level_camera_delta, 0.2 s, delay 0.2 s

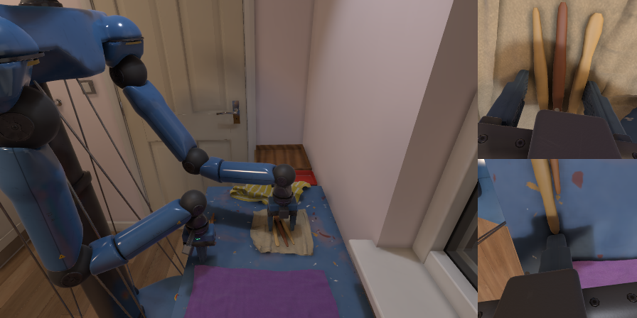R -149 669 559, 0 100 0, 100 0 1, 0. L 124 667 681, -1 100 1, -100 -1 1, 69. Base. Camera 1504, -2 48 87, 100 5 0

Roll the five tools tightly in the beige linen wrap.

R499500517500500500503 L505500500500504500486 B500500500
